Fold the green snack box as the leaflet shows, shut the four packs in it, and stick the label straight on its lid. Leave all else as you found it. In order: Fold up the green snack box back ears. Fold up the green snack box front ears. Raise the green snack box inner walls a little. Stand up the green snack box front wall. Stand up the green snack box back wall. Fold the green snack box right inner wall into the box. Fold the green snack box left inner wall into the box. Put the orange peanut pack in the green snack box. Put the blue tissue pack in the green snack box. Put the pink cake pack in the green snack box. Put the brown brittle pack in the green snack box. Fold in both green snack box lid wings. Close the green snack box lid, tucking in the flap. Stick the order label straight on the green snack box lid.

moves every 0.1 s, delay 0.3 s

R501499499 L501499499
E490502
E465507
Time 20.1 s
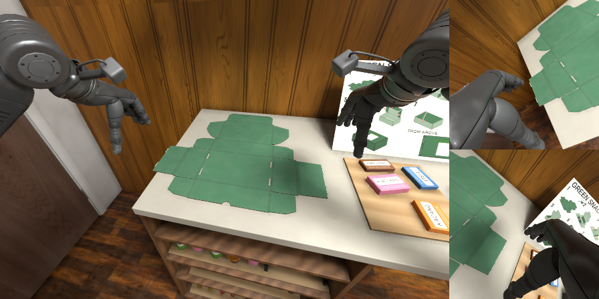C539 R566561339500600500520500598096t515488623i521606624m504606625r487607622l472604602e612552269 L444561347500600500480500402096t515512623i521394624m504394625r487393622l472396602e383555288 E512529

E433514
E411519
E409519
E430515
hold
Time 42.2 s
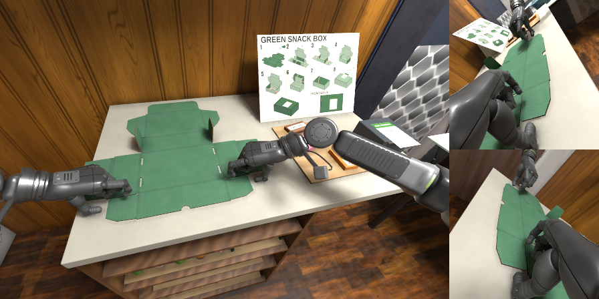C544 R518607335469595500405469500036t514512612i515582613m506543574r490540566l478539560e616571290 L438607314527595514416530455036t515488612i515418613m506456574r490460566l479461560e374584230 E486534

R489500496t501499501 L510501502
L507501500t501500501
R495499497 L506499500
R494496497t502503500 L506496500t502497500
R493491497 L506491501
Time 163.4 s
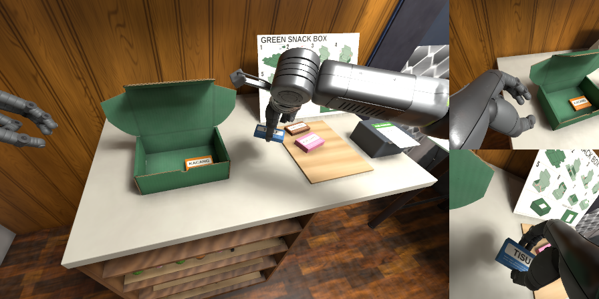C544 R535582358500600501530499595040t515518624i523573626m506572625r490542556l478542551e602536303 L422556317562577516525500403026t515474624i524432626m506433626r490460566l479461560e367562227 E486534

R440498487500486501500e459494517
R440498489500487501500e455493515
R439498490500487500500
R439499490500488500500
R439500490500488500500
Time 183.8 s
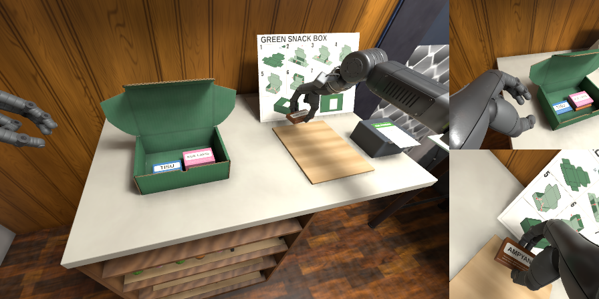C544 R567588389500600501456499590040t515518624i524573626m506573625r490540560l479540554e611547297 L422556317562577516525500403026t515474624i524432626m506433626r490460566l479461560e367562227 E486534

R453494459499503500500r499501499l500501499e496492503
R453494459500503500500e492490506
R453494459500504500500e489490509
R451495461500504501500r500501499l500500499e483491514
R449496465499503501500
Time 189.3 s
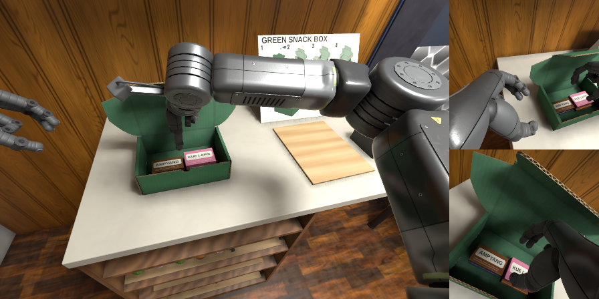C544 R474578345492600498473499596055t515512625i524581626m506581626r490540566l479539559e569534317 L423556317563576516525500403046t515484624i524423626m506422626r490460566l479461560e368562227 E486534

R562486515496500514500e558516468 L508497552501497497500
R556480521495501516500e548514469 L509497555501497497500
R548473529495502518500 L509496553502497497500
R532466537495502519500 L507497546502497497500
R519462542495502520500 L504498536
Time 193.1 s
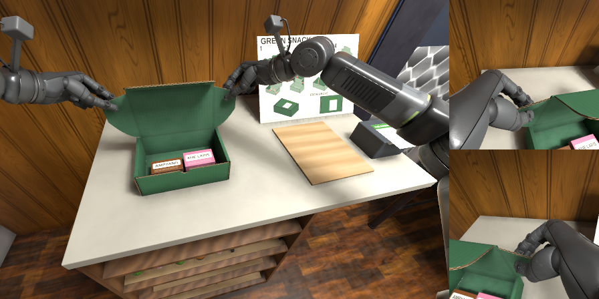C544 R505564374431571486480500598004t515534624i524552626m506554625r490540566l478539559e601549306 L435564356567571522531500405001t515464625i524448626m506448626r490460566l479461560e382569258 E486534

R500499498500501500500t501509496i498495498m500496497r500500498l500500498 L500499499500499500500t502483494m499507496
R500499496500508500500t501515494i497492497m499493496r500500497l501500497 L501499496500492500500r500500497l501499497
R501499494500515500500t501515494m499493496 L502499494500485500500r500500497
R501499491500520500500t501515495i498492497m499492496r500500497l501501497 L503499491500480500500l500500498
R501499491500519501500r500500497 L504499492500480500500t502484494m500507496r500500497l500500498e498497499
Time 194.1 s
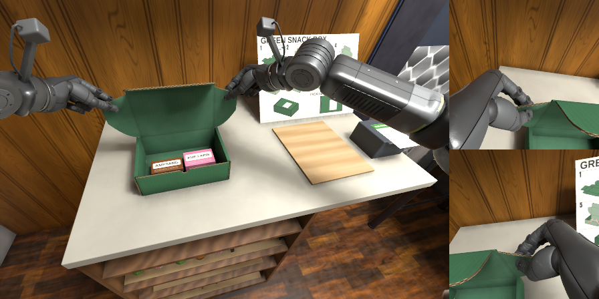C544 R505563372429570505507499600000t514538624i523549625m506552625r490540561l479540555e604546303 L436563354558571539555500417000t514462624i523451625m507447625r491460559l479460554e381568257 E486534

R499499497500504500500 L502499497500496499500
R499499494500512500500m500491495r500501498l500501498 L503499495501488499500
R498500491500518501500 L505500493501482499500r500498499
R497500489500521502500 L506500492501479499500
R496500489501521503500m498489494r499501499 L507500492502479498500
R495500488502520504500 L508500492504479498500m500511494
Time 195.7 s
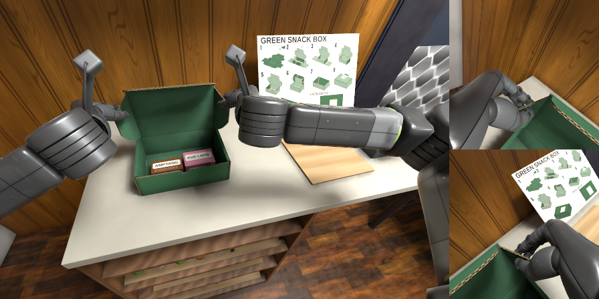C544 R502564362439551561569496572000t517538624i525552626m506550624r490543556l478542551e591548311 L443565346522552583596504471000t516462624i525448626m505450623r490457556l478459551e393574269 E486534

R494517479516498506500t497514494e496539497 L515516484517502502500t498485495i496515495e505534485
R497519479514495504500e504538493 L512519483515505503500e500537478
R498522481513493503500e509537490 L510522484513507504500t496486495e497535474
R498523482512492503500t496513496m498491496e511537487 L509523485512508504500e496533472
R498524483510492501500e512534485 L510523487510508504500e496530470
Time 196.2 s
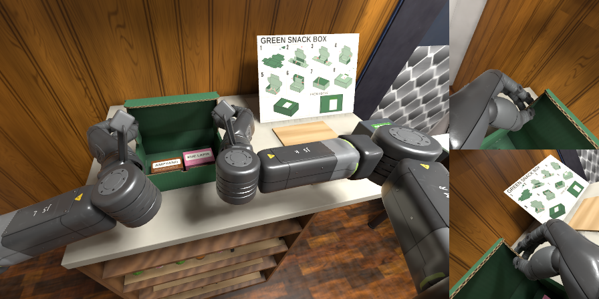C544 R500569354443525578579490561002t520538624i526556627m507553625r490543556l478542551e582563314 L449569341511526596598510486001t519462624i526444627m506447625r490457556l478459551e399585269 E486534

R498526485509492499500e513531483 L509524489508508505500e496527469
R497526488507492498500e514527483 L508525491505508506500e496523470
R497525491504492497500e513524484 L507524493502508506500i493517494e496520472
R496523494502492496500e513521484 L506522496500508505500e496515477
R496520495502493496500e512518484 L505520498499507504500e494508482
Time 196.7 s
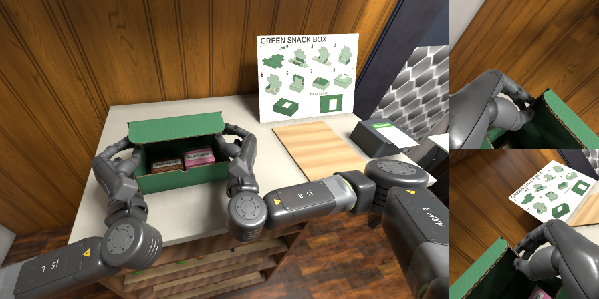C544 R502577347437507577575481563004t517537624i526557627m506553626r490543556l478542551e588579309 L451578334517507598597519482002t517463624i527444627m506447626r490457556l478459551e398600256 E486534

R496516496501494496500e509514487 L505517499499506503500e494502489
R495510497t500514494i494482493m500492495 L505511500t503484494
hold
hold
R494502499
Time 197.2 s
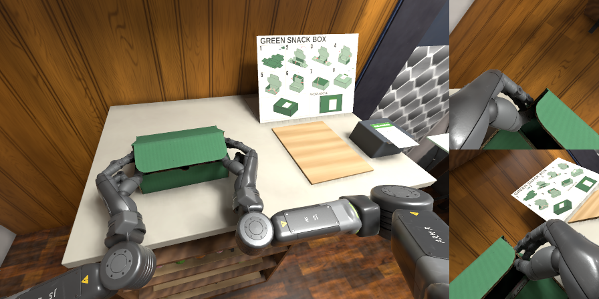C544 R503586345432503573571475566005t516536625i527559628m505553626r490543556l478542551e593588301 L451586331523504597594525477004t513464624i525444627m506446626r490457556l478459551e395606246 E486534

R494501499t501511497i496486496m500495498 L505502502t503487496i497514496m500507497
R494499500t500504499i499495499m500498499 L505499503t501496499i499505499m500502499
R494496501499497499500t500499500i500501500m500501500e501501498 L504496504t500501500i500499500m500499500
R495493503t499499500m500501500e502503497 L504493505498503501500t499501500m499498500
R497492503t499498500i500501500m500502500e503503496 L503492504t499501500i499498500m500497500
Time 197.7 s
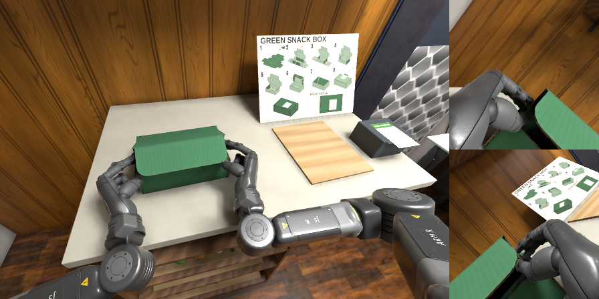C544 R503587344431504573570474567005t516536624i526558627m506553625r490543556l478542551e594589300 L451587330524504597594526476004t514464624i525444627m506447626r490457556l478459551e395606245 E486534

R498491503499498499500t499498500i499500499m500503500e503502497 L502492503498502501500t499501500i500495501m500497500
R499490503t499494500i499504499m500508500r500499501l500499501e503502497 L501491503t499505499i500494499m500493500r500501501l500501501
R499491503500498500500t499489500i499510498m500513500r500500503e502503497 L500492503t500511499i499487498m500489500r500501502l501502503
R500492503t499491500i498509496m500513500r500499504l500499504e502503497 L499491503t500515499i498486495m500485499r500502506l500502505
R501492502500499500500t499496500i498506496m500510500r500500505l501499503e502503497 L498491501499502501500t501509500i498485495m500489500r500501504
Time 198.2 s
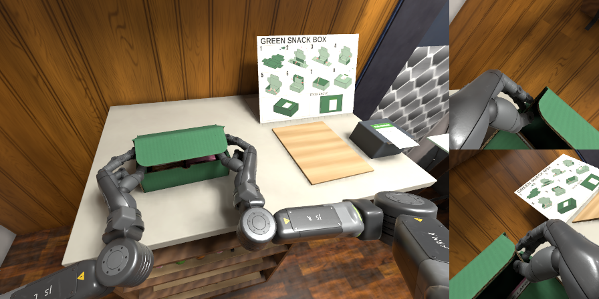C544 R502585346430505571568475569012t516533625i526564628m506555625r490543556l478542551e594590299 L452584332526505596593526473010t515467625i525440628m506444626r490457556l478459551e395604247 E486534

R503492501i499500498r500498506l501499506e503503496 L496492498499503501500t501503500i499495499m500494500r500503504l500500502
R506495498t500501500i500497501m500501500r500500503e506503493 L493495495499506502500t501498500i500502501r500501505l501500502
R509496494499500500500i500496501m500499500r500500502l500499504e510503490 L491496492499510504500
R515496488497499498500i500497501m500498500r500500502l500500502e516501486 L488497491499515505500
R519495484495498495500r500499502e522498484 L487497491500518505500l500500502
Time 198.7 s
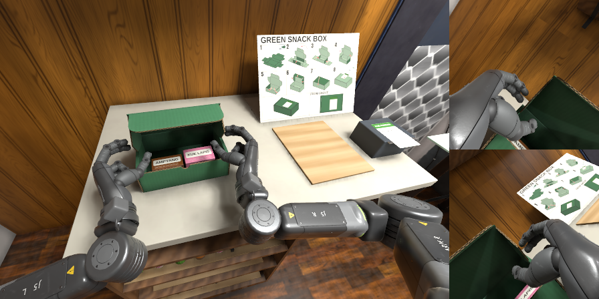C544 R502580347428505570567475570034t515524625i524573624m506571625r490541563l479540556e596591297 L452580332529508595592526470040t515480624i523423624m506428625r490460562l478461556e393602248 E486534

R518495489493495491500 L486496492500520505500r500500501
R514496498492492488500i500499500r500499501 L486495492500521506500l500500502
R507497508492489486500 L485493493498520507500e475470459
R502500514491488485500 L485490495496519508500e481472464
R499500517491487485500 L486482499492515511500e483465477
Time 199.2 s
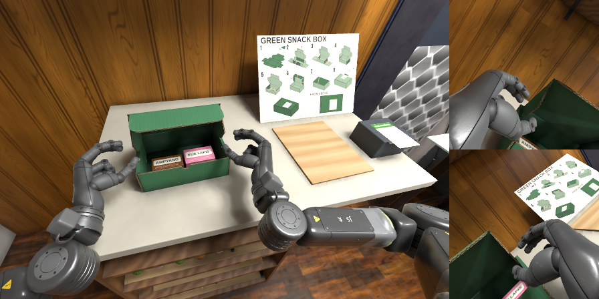C544 R509579342426516566562475575031t515524625i524570625m506569625r490540565l478539559e604590291 L447579329552512584578533447036t515478624i523427625m506428625r490460566l479461559e378590235 E486534

R498501518491487485500 L487474503490511514500e484454490
R498502519492487485500 L488469506488509515500
R498503517492488486500 L489469506487507515500
R497507512494492490500 L490469506487507515500
R495510506496495495500 L494469505487507516500
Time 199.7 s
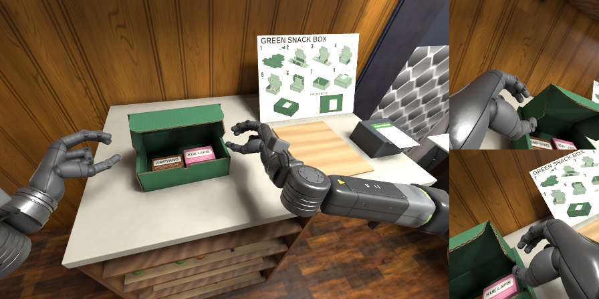C544 R509581348422540548541475588030t515524625i524569625m506569625r490540566l478539559e613576291 L441574328568528568558537427036t515478624i523427625m506428626r490460566l479461559e368573222 E486534

R496513502 L500470504487507516500
R498511500 L507470503487507516500
R500510499 L516472502487507516500
R500509499 L522472501487507516500
R500508499t498498500 L528475501487507516500
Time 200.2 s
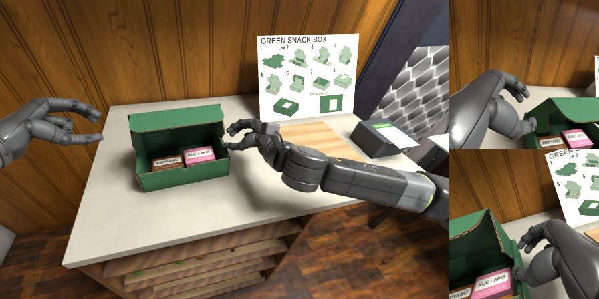C544 R508586353423555534526478594030t515524625i524569625m506569625r490540566l478539559e614571292 L437560330563560549538532413036t515478624i523427625m506428626r490460566l479461559e366553224 E486534

R499506500500501499500 L531475502487507516500e520463541
Rt493496500 L535480507487507516500e528462544
Rt491495500 L539483511487507515500e534462547
Rt490495501 L544492518488506513500
Rt489494501 L545499523490505511500
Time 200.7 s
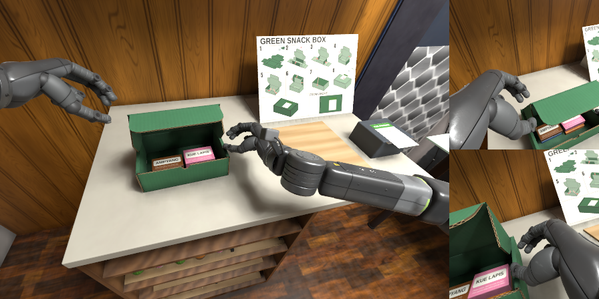C544 R507588353423554534526477594027t521527624i524569625m506569625r490540566l478539559e613573292 L448548331549583527520520404036t515478624i523427625m506428626r490460566l479461559e372538241 E486534

Rt488494501 L546505526492504510500
Rt487493500 L543507526493503509500
Rt487493500 L538507523494503508500e544486532
Rt486493500 L531505520496502506500e539489525
Rt485493500 L519502512498501504500e524494514
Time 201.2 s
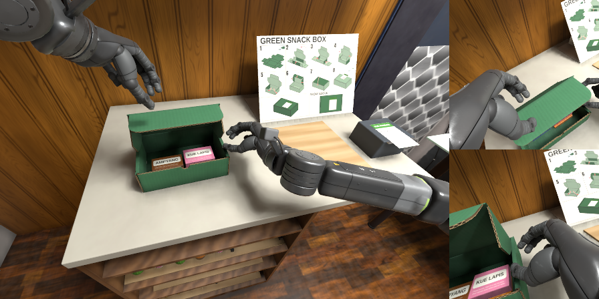C544 R507588353423554535526477594028t520527624i524569625m506569625r490540566l478539559e613573292 L468547340532594507509505400036t515478624i523427625m506428626r490460566l479461559e390524264 E486534

Rt485493500
Rt484492500
Rt483492500
Rt483492500
Rt483491500 L500506501501500500500
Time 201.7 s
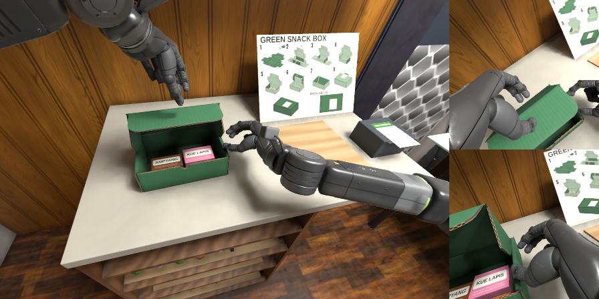C544 R507587353423554535526478594029t519526624i524569625m506569625r490540566l478539559e613572292 L479549346525597501506500400036t515478624i523427625m506428626r490460566l479461559e406519274 E486534

L499518502504499500500
Rt482490499 L498528503505498500500
L498528502504499500500
L499526501503500500500
Rt482490499 L499524502504500501500
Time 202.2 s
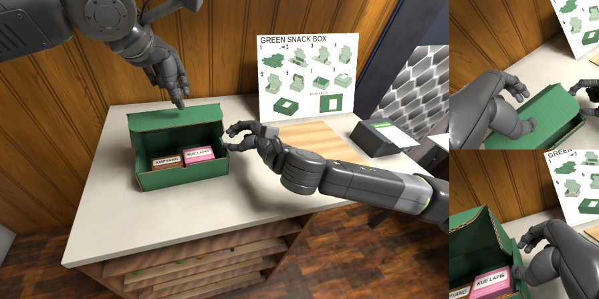C544 R507587353423554535526477594029t517526624i524569625m506569625r490540566l478539559e613572292 L479553347525597504507503400036t515478624i523427625m506428626r490460566l479461559e405521274 E486534

Rt482489499 L499524502507499502500
Rt481489499 L500523500511499504500e496505499
L501523495515500505500t499497500
Rt481488498 L502522490518500505500t499496500
L503522487519500505500t498495500
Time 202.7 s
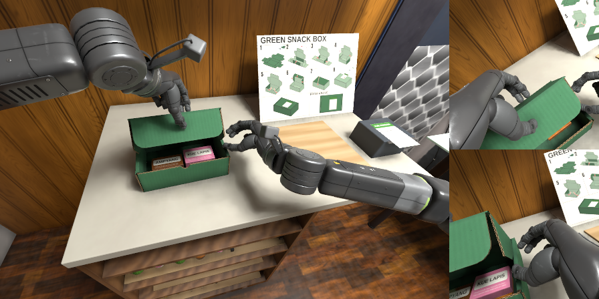C544 R507587353423554535527477594029t516526624i524569625m506569625r490540566l478539559e613572292 L479565348523596513508511401039t516481624i523427625m506428626r490460566l479461559e402527275 E486534

L503521487520500506500t498494500
Rt481487499 L503521488520500506500t498494500
L503522488519500506500t499495499i500501500m500503499e502518507
Rt481487499 L503523489514500504500t500494499i500504500m500506499r500500499l500500498e503517507
L503521493m500507498r500500498
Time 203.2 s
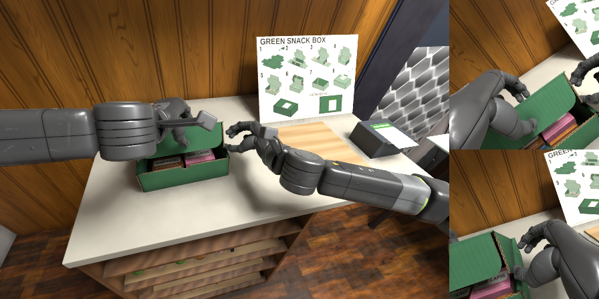C544 R507587354423553535527477594029t516526624i524569625m506569625r490540566l478539559e613573293 L480574345516591537506537407038t516480625i523427625m506428626r490460566l479461559e399532275 E486534

Rt482486499 Lr500500498l501500497
hold
Rt483486499 Ll501499498
L502516498
Rt484485499 L501511502491501497500
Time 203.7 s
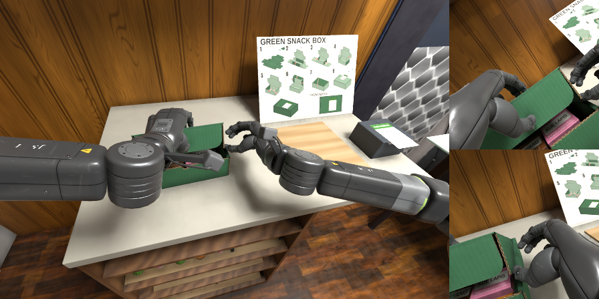C544 R507587354423554535527477594029t514525624i524569625m506569625r490540566l478539559e613573293 L480576342509582557503557418037t516474624i524421626m506423627r490457563l479461557e400535277 E486534

L499504507485501495500
L498498511481501493500
Rt485485499 L497493513480500493500r500501499l500500499
L496489514480500494500t500494499i500504500m500505500e503485497
R501507499 L496486514482500495500e505484498
R501502499 L497488509489500496500t500492498r500500499
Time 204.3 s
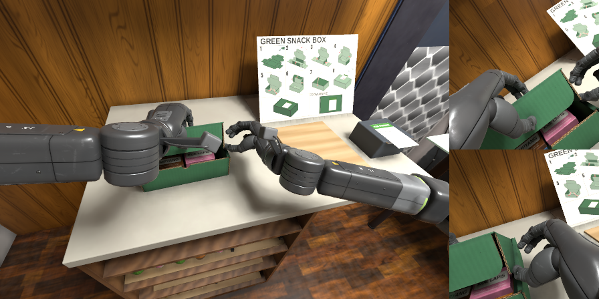C544 R507587354423554535527477594029t515525624i524569625m506569625r490540566l478539559e613573293 L480575343512587547504547412037t516476624i524423626m506425625r490458562l479460555e400533276 E486534

R502498499 L499494504495500498500r500500498
R503499499t485487499 Lt500495499i500500499l500499499
R505504499t488489499 Lt500496500m500502500
R504509499t490492499 Lt500497500r500500501
R503512499t490494499 Lt500493499l500500501
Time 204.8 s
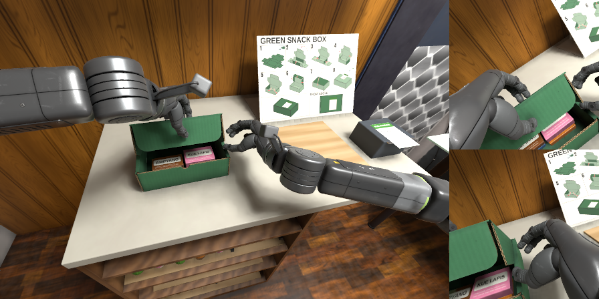C544 R507586354423554535527478594033t513521624i524569625m506569625r490540566l478539559e613572292 L479570347520595524507523403037t516479624i524427626m506428625r490458560l479460554e401527274 E486534

R501511499t490496499 Lt500491498i499501500m500503499r499500500l501500500
Rt488496500 Li499502500m500504498r500500498l500500499
Rt487497500 Lm500504499
Rt487498500 Li500502500
Rt487498499
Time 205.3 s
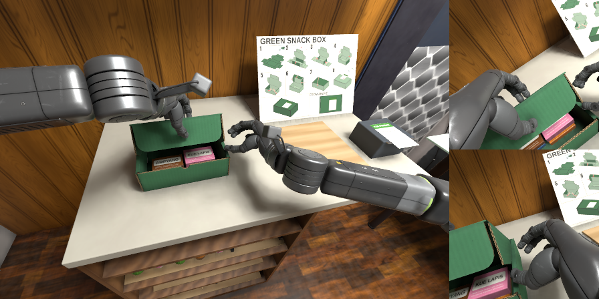C544 R508587354423554535527477594035t516519624i524569625m506569625r490540566l478539559e614572292 L479570347520595523507522403038t516480624i524427625m506427626r490458560l478459554e401527274 E486534

R499506501t487498499 Lr500500501l501500501
R499502501t487499499 L500502500502501500500
R500500502 L500503499503501501500
R502500502t488500499 L500504498503501501500
R504504502 L501505498503501501500
R504508501t491502498e502499498 L501505498503501501500
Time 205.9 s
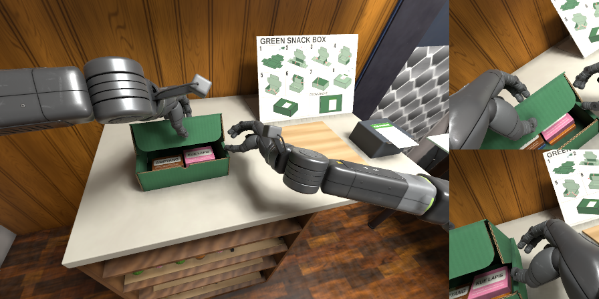C544 R508587353423554534526478594034t515521625i524569625m506569625r490540566l478539559e614572292 L479570347520595525507524403037t516479624i523427625m506427626r490458559l479459554e400527274 E486534

R503510500t491503498 L501508496505501502500
R502509501t490503498 L502513493510500503500t499492499i500501500
Rt489503499 L503516490514500504500
L503517490514500504500
Rt488503499 L503517491514500504500t499493499e501513505
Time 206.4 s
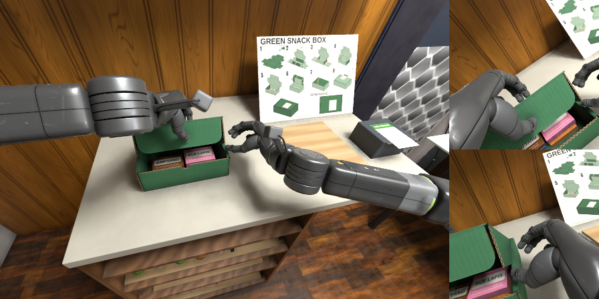C544 R509587354423554534526478594033t517522625i524569625m506569625r490540566l478539559e614571292 L479572346518593531505531405036t517479624i524427625m507428626r490458559l479459554e400529274 E486534

L503517492513500504500t499494499r500500499l500500499
Rt488504498 L502513494510500503500t499495499
L502508497t499496499i500501500
Lt499497500l500500501
Lr500500501
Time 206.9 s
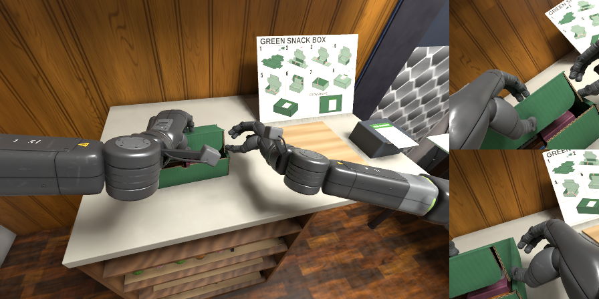C544 R509587353423554534526478594032t517522625i524569625m506569625r490540566l478539559e615571292 L480578343513585551503551414036t516478624i524427625m507427626r490458559l479459554e399535276 E486534

Rt489502499 Lt499494499
L500502500t500495499m500503499
L502506495t500498500m500501500r500500499
L503511490t500501500i500499500m500499500l500500499
L505514487499501500500t500502500i500499500m500499500
L505515487497501499500t500501500i500499500
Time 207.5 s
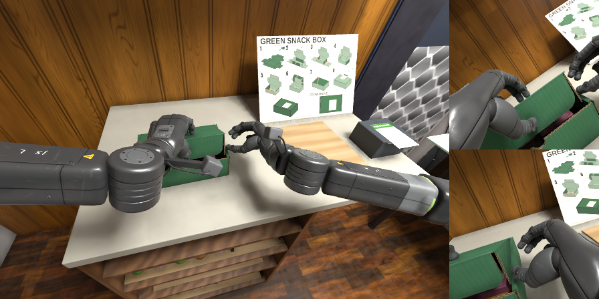C544 R509588354423554534526478594030t516525624i524569625m506569625r490540566l478539559e615571291 L481579342512583555502555416036t516479624i524427625m506427626r490459559l478459554e400537277 E486534

L504517490495501499500e501506502
Rt489501499 L502520493495500499500e503506503
L501519497496500499500
L500516499i500501500m500504499
L500509500m500505499
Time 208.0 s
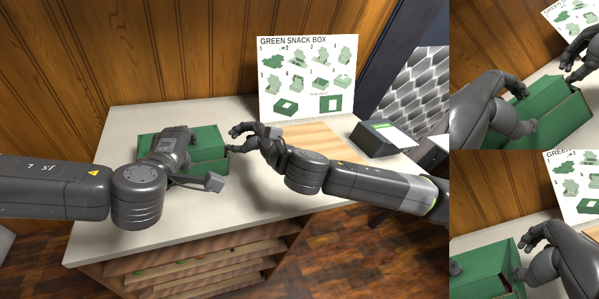C544 R509588353423554534526478594030t516525624i524569625m506569625r490540566l478539559e615571291 L482584337513584553502553415043t516481624i524424625m506422626r490459558l478459553e400540278 E486534

Lm500505499
L500501500m500506499
hold
Lm500507499
R504499502t496501500 L500494499t499499500i500501500m500504499r500501508l501502507
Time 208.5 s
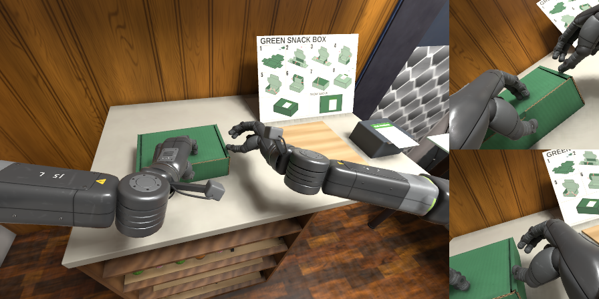C544 R509587353423554534526478594030t516525624i524569625m506569625r490540566l478539559e615571291 L483591336513586550503550413043t516481625i524425625m507422626r490459558l478459553e401543279 E486534

R511489503t499505499i500497499m500498499r500500499 L500482499t499494499i500503499m500505498r500501507l501502506
R517476503t503511498i499494499m500495499r500500497l501500498 L499468499499501500500t500487498i499506499m499506498r500500503l501500502e496478493
R522467500t504516496i499491498m500492498 L498460498499502501500t501482496i499509499m499507498r500500497l501500497e495471490
R528471497503500498500t501498501i500501501m500500501r500500501l500500501 L493463499497505503500t499503501i500500501m500500501r500500501l500500501e490471485
R538480496506501495500t500497501i500502501m500501501 L488472505494510505500l500500502e483476480
R548490495509502493500t499490502i501504501m500503501 L483481510492515506500r500500502e481481477
R554496493511502492500t500495501 L481488512491517507500r500500502l500500501e482484478
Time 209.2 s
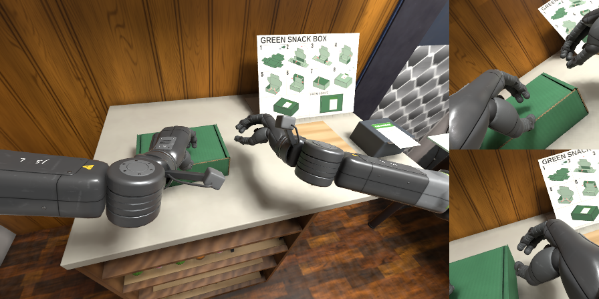C544 R515581354424555535527478594015t515535622i523564624m506565624r490540564l479539558e619566287 L482582335513587548501548413025t516470623i523431624m506430624r490459563l479461557e400536276 E486534

R555501491512502491500 L481493511491517507500t500501500l500500501e487487482
R556503490512502491500 L481497511491517507500e492485485
R557503491512502490500 L481497512492517507500
R556502491512502491500 L481497511492517507500
R557503492512503490500 L481497511491517508500
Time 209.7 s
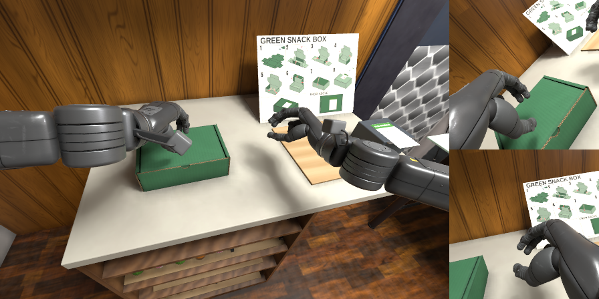C544 R538576352431557545526462589024t515528624i524566625m506566625r490540566l478539560e631556268 L476574339513593534477536410036t515479625i523428626m506428625r490460566l479461559e392526266 E486534

R556502491512503491500 L481497512491516508500
R552502492511502491500 L484498511492515507500
R543502493510501493500e502510466 L487499508494513505500
R535501494508501494500e501517471 L489499506495512505500
R531500494507502494500e500525472 L490498505495510504500
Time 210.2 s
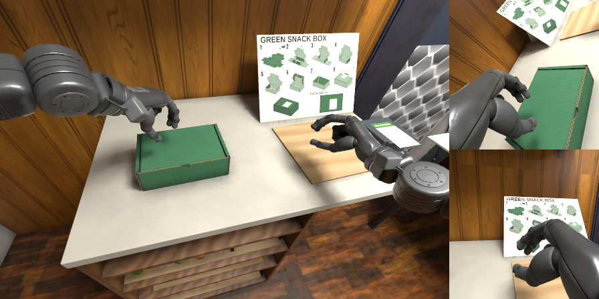C544 R566577349442557559522441578025t515527624i524566625m506566625r490540566l478539560e636544244 L467572344508598517450519416035t515478625i523428626m506428625r490460566l479461560e392521263 E486534

R527501495506502495500e498535474 L491498504495509504500
R523500496506501496500e496545474 L492498504496507503500
R520500496505501496500e492553477 L494499503497506503500e503502505
R520500496504501496500e486562478 L494500503497506503500e506502506
R520499496504501497500e478573483 L493499503497506503500e506501506
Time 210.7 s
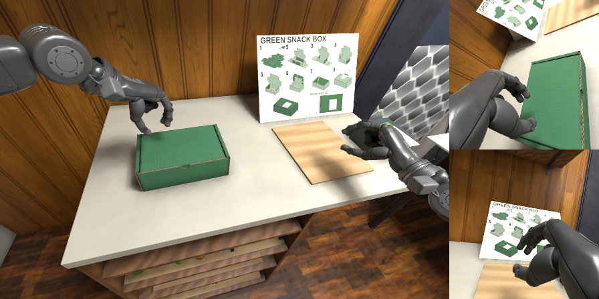C544 R584579347450554568517430569025t515527624i524566625m506566625r490540566l478539560e636554229 L461572348503600506434507425035t515478625i523428626m506428625r490460566l479461560e393526267 E486534

R523499496505501496500 L492498505497507503500
R534501495507501495500e460582497 L489499507495510504500
R543502494510501493500e461567502 L487498508494512505500
R551502492512501492500e469547506 L491498506495509504500
R554502491513502490500e481528507 L496499502
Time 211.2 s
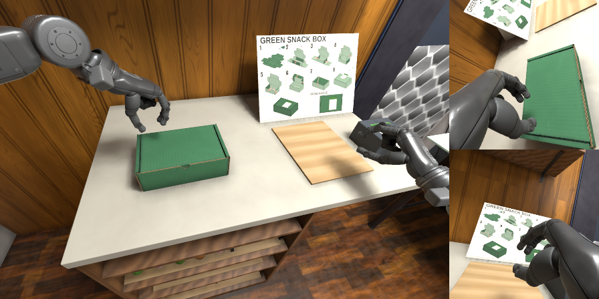C544 R595580346454552572514424563025t515527624i524566625m506566625r490540566l478539560e628584220 L458572350499600501426499433035t515478625i523428626m506428625r490460566l479461560e396527271 E486534

R556502490513503490500e490515509
R557502491513503490500e497506510
R557502491513503490500e503499512
R555505494512503490500e508494515
R547511503511502491500e509493521
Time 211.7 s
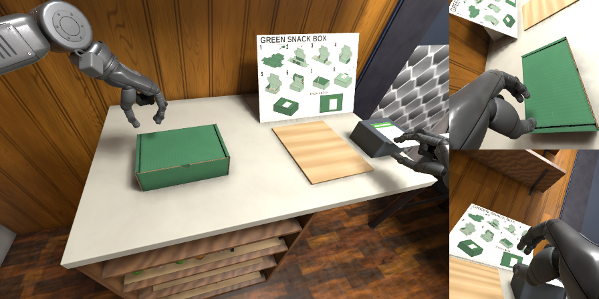C544 R619581342462543582504412548025t515527624i524566625m506566625r490540566l478539560e615605222 L455572352493600495419492442035t515478625i523428626m506428625r490460566l479461560e400529274 E486534

R535518512509502493500e509493525
R516521519e508494523
R503520520502501498500e506494516
R496512513e504496508
hold
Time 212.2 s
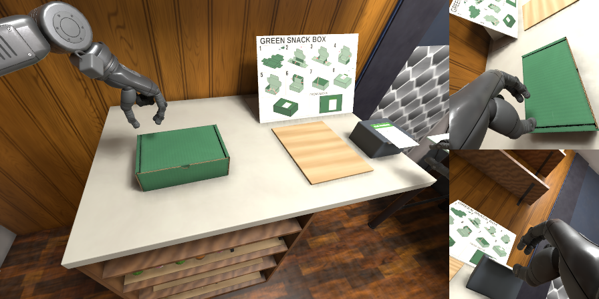C544 R643586343471531590493405531025t515527624i524566625m506566625r490540566l478539560e618604231 L455572352493600495419492442035t515478625i523428626m506428625r490460566l479461560e400529275 E486534

hold
R499498499
hold
R496498503500502500500
R492497509499505499500e501498497
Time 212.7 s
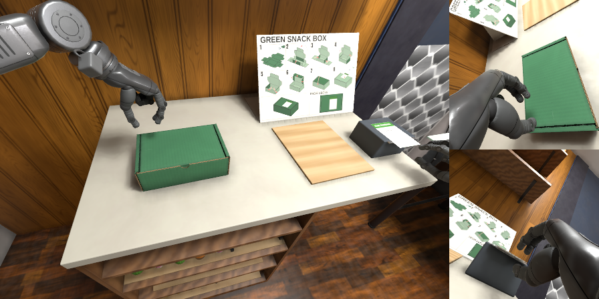C544 R644591348472530591491405529025t515527624i524566625m506566625r490540566l478539560e620602235 L455572352493600495419492442035t515478625i523428626m506428625r490460566l479461560e400529274 E486534

R489497514499505499500e503495499
R490497516e506492504
R492498517500501500500e505493509
R495498517500501500500e506492511
R496498513e505493509
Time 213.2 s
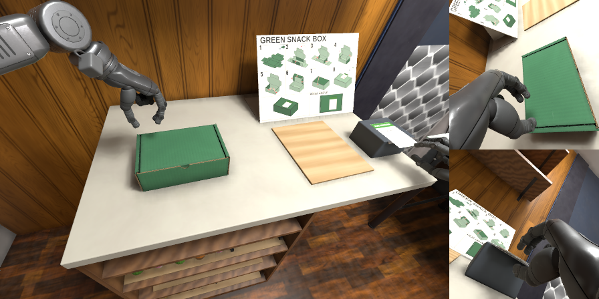C544 R642591352476531592492405530025t515527624i524566625m506566625r490540566l478539560e620602234 L455572352493600495419492442035t515478625i523428626m506428625r490460566l479461560e400529274 E486534

R498498506e503496505
Re501499502
hold
hold
Rt500504500i500498500m500498500
